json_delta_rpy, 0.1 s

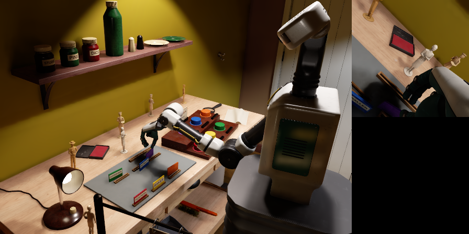R 608 -249 961, 6 -1 -100, 100 -1 6, 15, tips 15 32 125, 24 62 125, 6 62 125, -10 40 66, -22 39 60. Base. Camera -5 844 1684, 36 -83 -42, -91 -41 2

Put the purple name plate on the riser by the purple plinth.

{"arm": {"position": {"x": -0.3, "y": 0.4, "z": -9.2}, "grip": 0.17}}
